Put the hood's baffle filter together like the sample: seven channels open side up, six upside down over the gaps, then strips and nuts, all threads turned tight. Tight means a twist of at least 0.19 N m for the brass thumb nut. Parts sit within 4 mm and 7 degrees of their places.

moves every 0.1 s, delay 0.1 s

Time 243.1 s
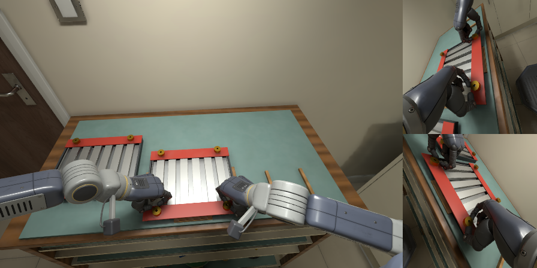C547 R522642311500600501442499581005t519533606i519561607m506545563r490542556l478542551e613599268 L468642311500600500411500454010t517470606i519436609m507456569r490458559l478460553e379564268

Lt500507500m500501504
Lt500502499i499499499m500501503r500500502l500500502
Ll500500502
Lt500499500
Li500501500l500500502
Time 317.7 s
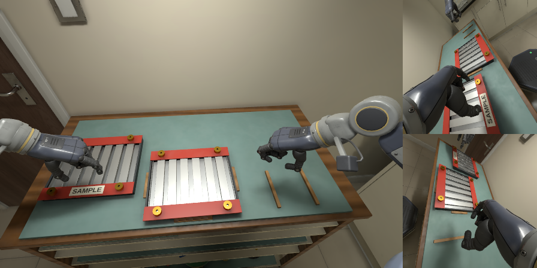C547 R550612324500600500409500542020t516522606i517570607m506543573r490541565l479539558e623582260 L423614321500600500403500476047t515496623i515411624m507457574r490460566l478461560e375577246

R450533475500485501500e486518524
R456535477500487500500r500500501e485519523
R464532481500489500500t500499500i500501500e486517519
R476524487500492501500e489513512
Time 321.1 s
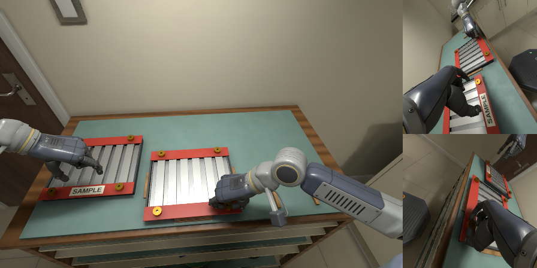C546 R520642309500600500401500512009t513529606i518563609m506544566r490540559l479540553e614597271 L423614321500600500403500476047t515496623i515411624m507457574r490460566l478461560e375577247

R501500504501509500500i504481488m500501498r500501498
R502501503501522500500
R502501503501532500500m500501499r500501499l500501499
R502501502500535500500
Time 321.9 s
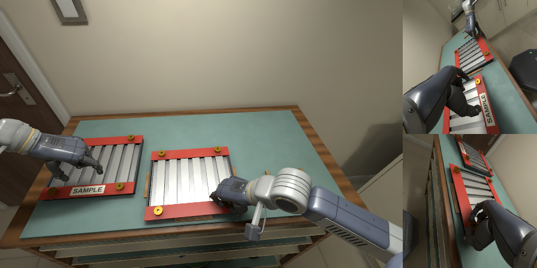C546 R520642309500600500419500558004t519533606i520560607m506545563r490542556l478542551e612606262 L423615322500600500403500476047t515496623i515411624m507457574r490460566l478461560e375577247

Rt500516491i502483490
R504498500t500516492
R501498497t500514492
R500498496t500515491i503482490 L502499499
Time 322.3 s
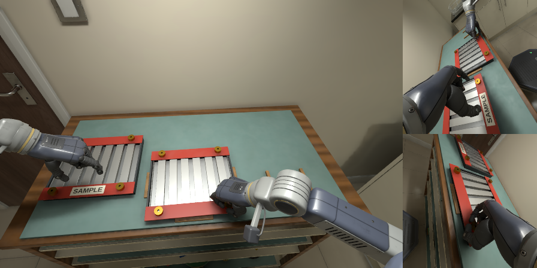C547 R520642308500600500419499559000t521539604i519556606m506545563r490543556l478542551e612606262 L423615321500600500403500476047t515496623i515411624m507457574r490460566l478461560e375577247

Rt499511493
Rt499512493i503486492
Rt496497503i499500503m500499511r500498510l501497509
Rt497501503i500498502
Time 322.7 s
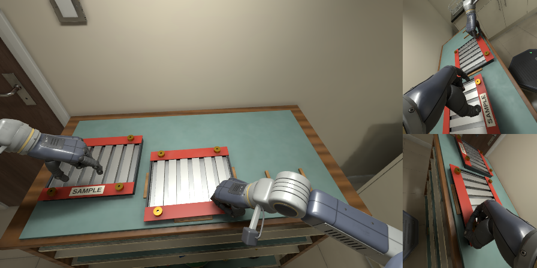C547 R519642308500600501419500559000t521541604i519553606m506545563r490542556l478542551e611607262 L423615321500600500403500476047t515496623i515411624m507457574r490460566l478461560e375577246

Rt497489502i498512501
Rt497481501i497520500
Rt498482499i498518499
Rt499490500
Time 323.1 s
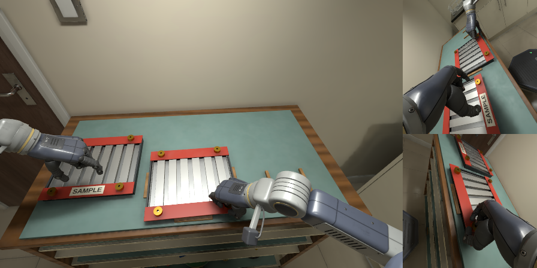C547 R519642308500600501419500559014t517527607i517568608m506544574r490541566l479539560e611607262 L423614321500600500403500476047t515496623i515411624m507457574r490460566l478461560e375577246

Ri500502500
hold
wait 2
R502500502500497500500
R506500507500491500500
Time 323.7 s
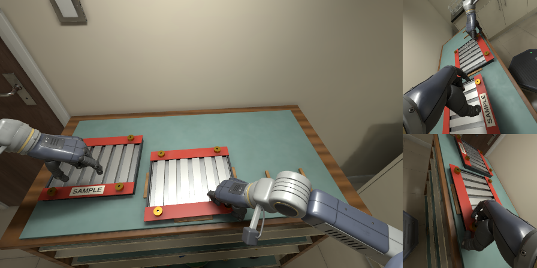C547 R519642308500600501419500559022t517521607i517572608m506544574r490541566l479539560e611607262 L423614321500600500403500476047t515496623i515411624m507457574r490460566l478461560e375577246

R507500507500482500500
R504500504500472500500
R501499501500470500500
R499499500500477501500
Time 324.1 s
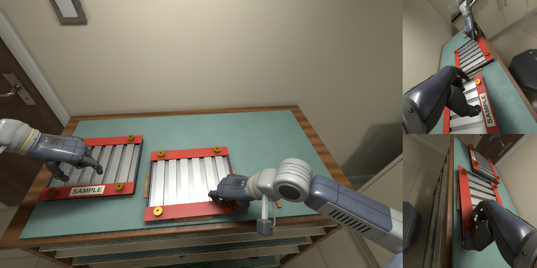C547 R521642310500600500407500536022t517521607i517572608m506544574r490541566l479539560e615598267 L423614321500600500403500476047t515496623i515411624m507457574r490460566l478461560e375577246

R499499499500487501500
R500499498500495500500
hold
R501500499
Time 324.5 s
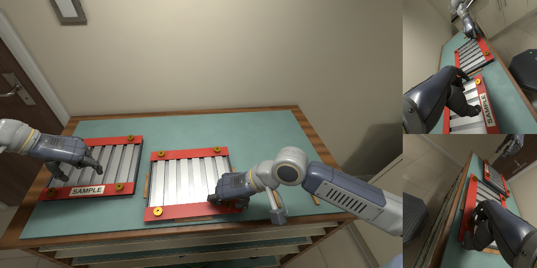C547 R521641310500600500401500514022t517521607i517572608m506544574r490541566l479539560e615595272 L423614321500600500403500476047t515496623i515411624m507457574r490460566l478461560e375577246

hold
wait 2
R501500499
hold
R501500499
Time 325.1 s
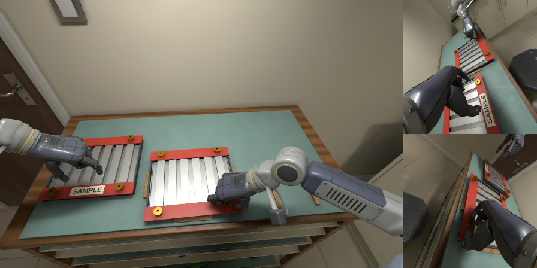C547 R521642310500600500401500514022t517521607i517572608m506544574r490541566l479539560e615595272 L423614321500600500403500476047t515496623i515411624m507457574r490460566l478461560e375577246

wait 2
Rt500504500i500496500
R501500500t500505500i500495500
Ri501495500
Rt501503500i501495500
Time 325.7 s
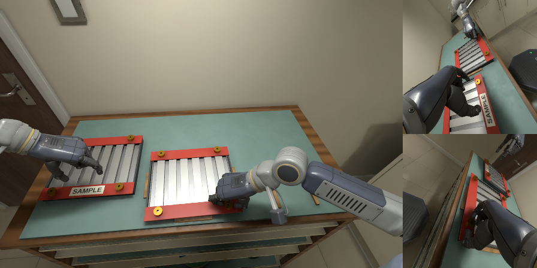C547 R521642311500600500401500514016t517525607i517568608m506544574r490541566l479539560e615595272 L423614321500600500403500476047t515496623i515411624m507457574r490460566l478461560e375577246

Ri501495500
Rt501502500i500500499
Rt500503500
R501500499500502500500t500504500i500501500
